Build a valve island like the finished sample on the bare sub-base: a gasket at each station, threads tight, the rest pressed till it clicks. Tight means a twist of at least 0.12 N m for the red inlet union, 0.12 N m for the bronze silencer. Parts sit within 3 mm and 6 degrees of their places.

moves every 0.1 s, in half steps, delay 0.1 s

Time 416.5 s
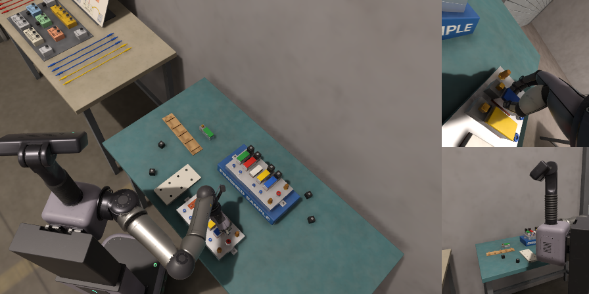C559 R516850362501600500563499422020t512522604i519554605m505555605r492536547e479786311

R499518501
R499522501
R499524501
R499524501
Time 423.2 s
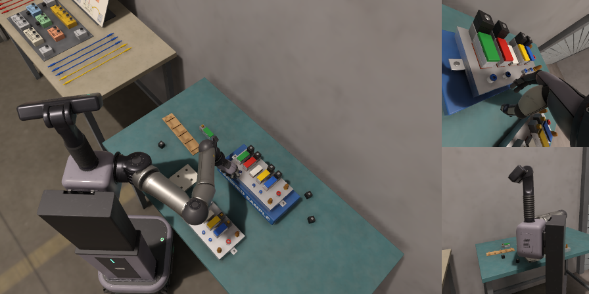C559 R522839420499600500597501475036t512515604i520564606m505563605r492534555e488780352

R494470552501418499500
R493474551501418499500
R493476551501418499500
R493482551500420500500
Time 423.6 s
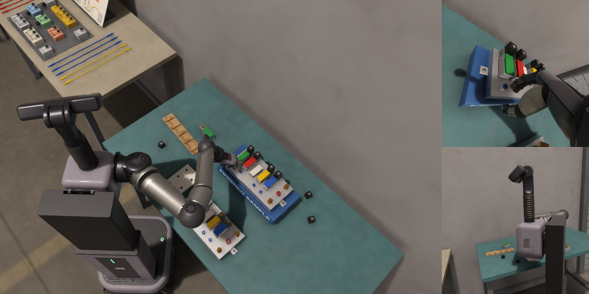C559 R522834427500600500599500517036t512515604i520564606m505563605r492534555e485779349

R491488553500418500500
R490496551500418500500
R490502551501418499500
R488504550501418499500
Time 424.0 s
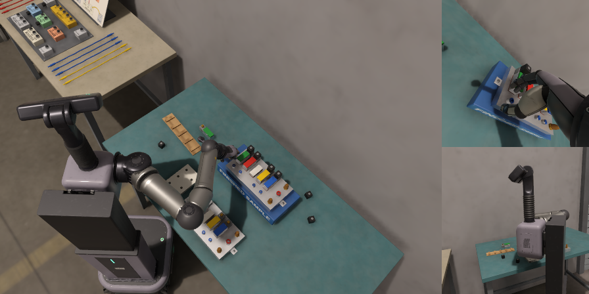C559 R520833435499600499582501557036t512515604i520564606m505563605r492534555e485779349

R488506550501420499500
R488506550501420499500
R487508548501418499500
R486508550501418499500
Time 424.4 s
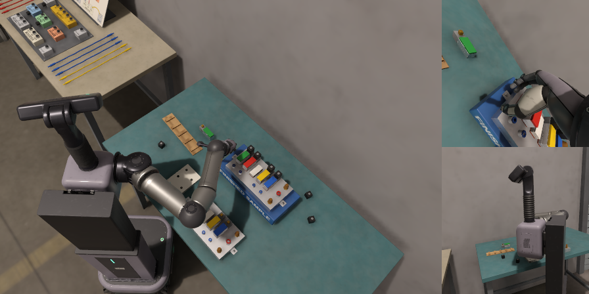C559 R519834442500600499552501585036t512515604i520564606m505563605r492534555e488780351

R484508548501418499500
R483508550501418499500
R483508550501418499500
R483510550500418500500
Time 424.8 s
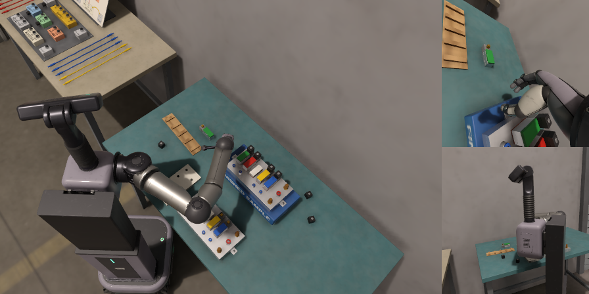C559 R517835449500600500517500598036t512515604i520564606m505563605r492534555e492783356

R481510549500418500500
R480510547500418500500
R480508547501418499500
R477508547501418499500
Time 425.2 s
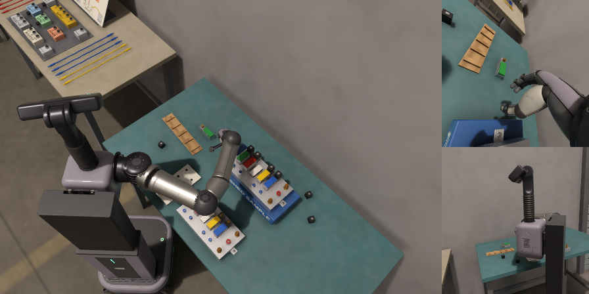C559 R515837456500600499475500597036t512515604i520564606m505563605r492534555e498788365

R477508547501418499500
R476510546500418500500
R476510546500418500500
R476510546500418500500
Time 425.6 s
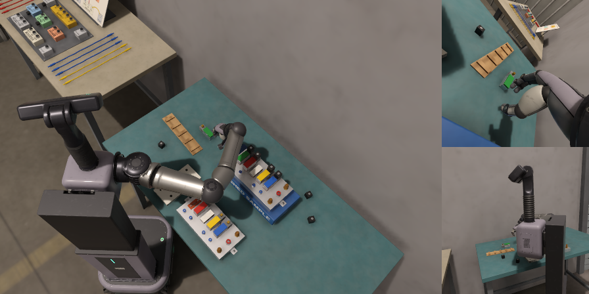C559 R512839464500600500433500574036t512515604i520564606m505563605r492534555e504790381

R473508546500418500500
R473508546500418500500
R473508546500418500500
R471510545500418500500
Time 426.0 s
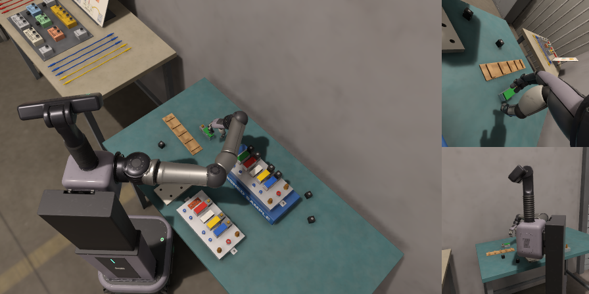C559 R508840470500600500408500540036t512515604i520564606m505563605r492534555e505790397

R471510545500418500500
R470512543500418500500
R468514542500418500500
R468516542500420500500
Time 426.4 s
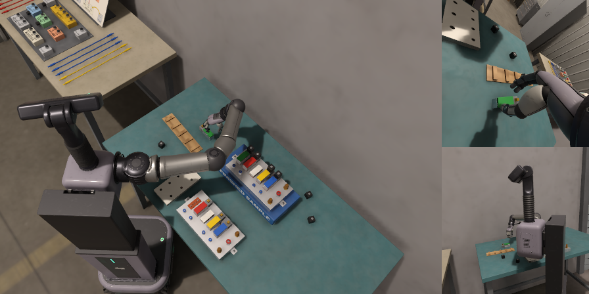C559 R504842477500600500400500498036t512515604i520564606m505563605r492534555e503789414

R467520540501420499500
R467524540501422499500
R468530536500426500500
R474536530499438499500
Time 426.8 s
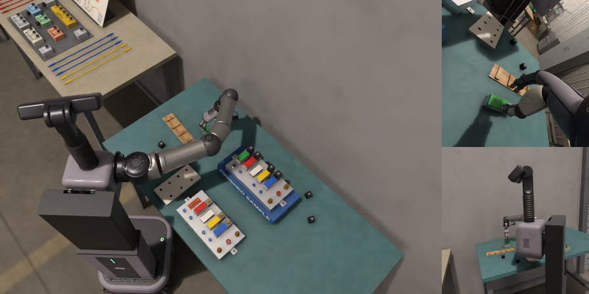C559 R500845483500600500408500462036t512515604i520564606m505563605r492534555e499790425

R479538522500454500500
R488530513
R493518504500486500500
hold
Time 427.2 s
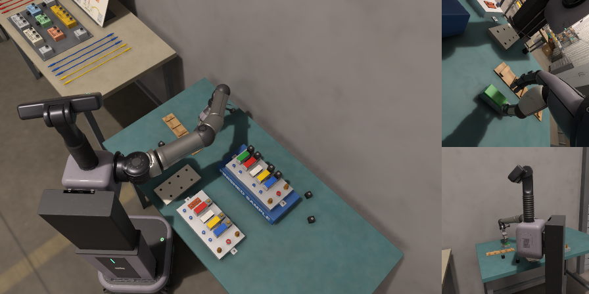C559 R497851487500600500422500437036t512515604i520564606m505563605r492534555e494792436

hold
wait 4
R497498497
hold
hold
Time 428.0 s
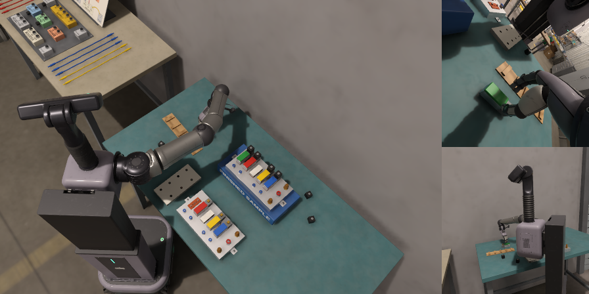C559 R497852487500600500423500436036t512515604i520564606m505563605r492534555e493792436

hold
R499508499501502499500
R499520499
R499532499e497520503
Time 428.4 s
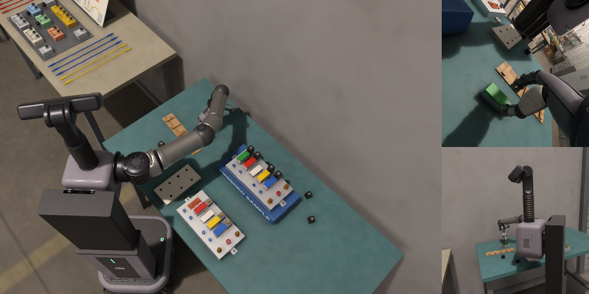C559 R497853487500600500423500436036t512515604i520564606m505563605r492534555e494792436

R499538499
R499536499
R499530499
R499520499
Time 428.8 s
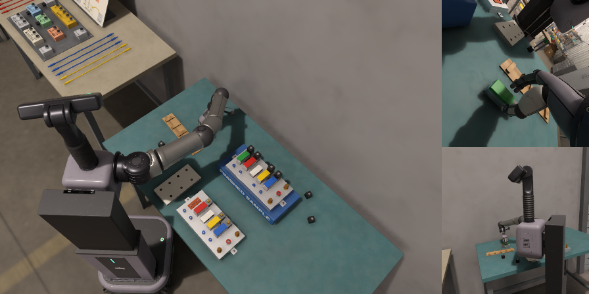C559 R497858487500600500423500436036t512515604i520564606m505563605r492534555e493795437

hold
hold
hold
R499498499
hold
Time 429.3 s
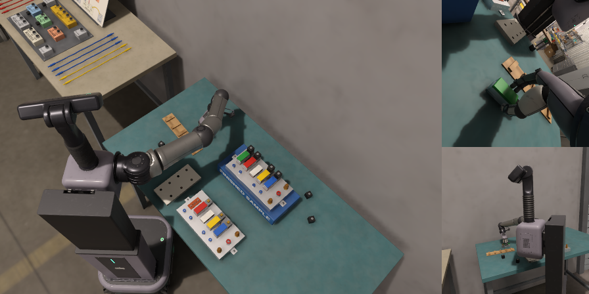C559 R497860487500600500423500436036t512515604i520564606m505563605r492534555e493796437

Rt500504500i500495500m500496500
Rt500505500i500494500m500495500
hold
Rt500504500i500494500m500495500
Rt500503500i500494500m500495500
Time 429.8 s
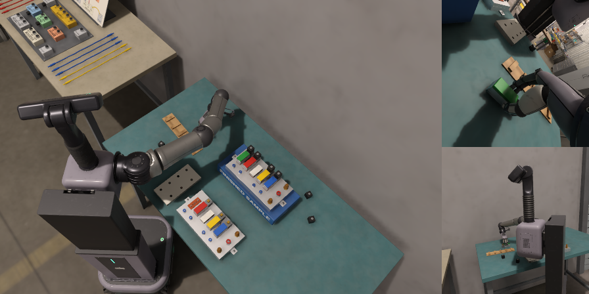C559 R497860487500600500423500436026t513520604i520558606m505558605r492534555e493796437

Rt500503500i500494500m500495500
Rt500501500i500498499m500499500
Rt501514497i499493498m500495498r500500499
Rt503527491i498488495m499490495r500500497
Rt504534485i498483494m499485493
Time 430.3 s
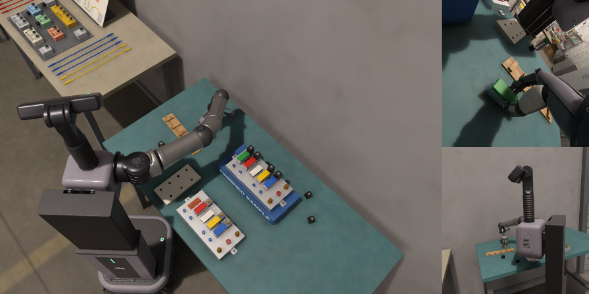C559 R497860487500600500423500436021t513521604i520555605m506555605r492534554e493796437

hold
R496488499t504533485i498481493m499484493r500500498
R497478497i497481493r500500498
R499454499r500500498
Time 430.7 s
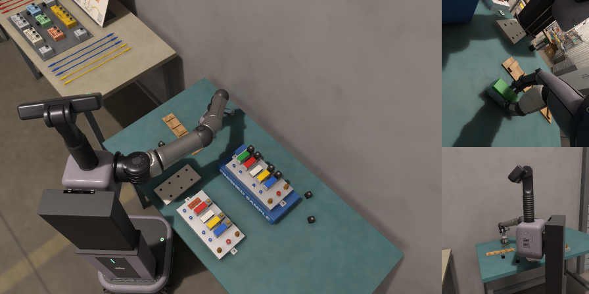C559 R497859487500600500423500436020t513523604i521555605m505555605r492534552e493796437

R499430499r500500498
R499396499
R497370497r500500498
R497354497
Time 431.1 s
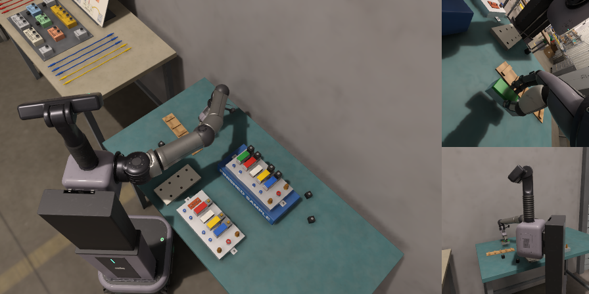C559 R497846487500600500423501436020t512523604i521555605m505555605r492534549e495790434

R497356497e503442491
R497376497r500501499e497440497
R496404499e493444502
R497440500e492458503
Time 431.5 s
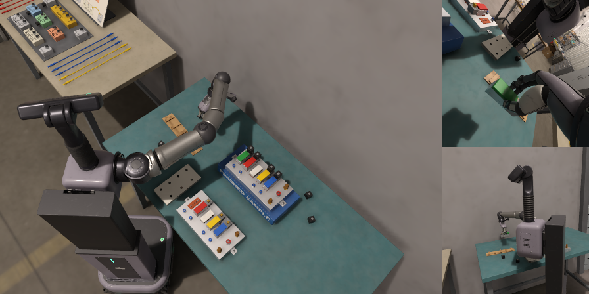C559 R497829487500600501423501436020t512523604i521555605m505555605r492534548e495784433

R499468499e494476503
Rr499501499e496486499
hold
hold
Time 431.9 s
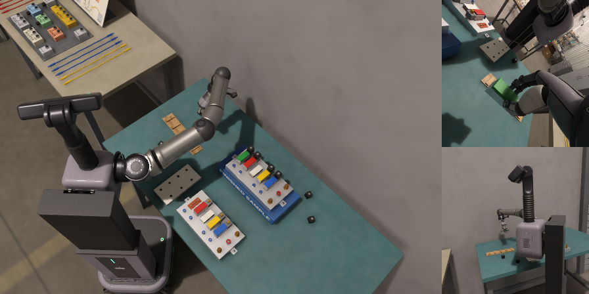C559 R497823487500600500423500436020t512523604i521555605m505555605r491536547e494778434

hold
hold
hold
B496498500
B489493500
